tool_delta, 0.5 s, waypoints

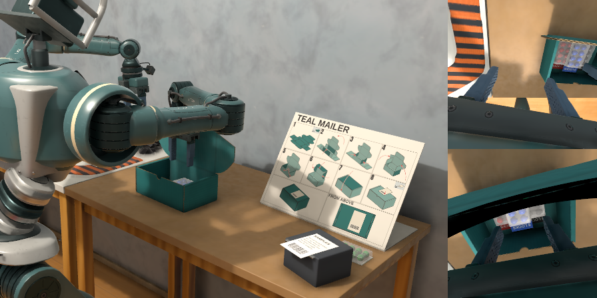R -108 560 1627, 0 100 0, 73 0 -68, 66. L -269 463 1781, 8 100 -5, 65 -9 -75, 76. Base. Camera 684, 1 31 95, 100 -4 0

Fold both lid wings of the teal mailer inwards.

R494596416505501493505 L542518475484505520500 B500500500
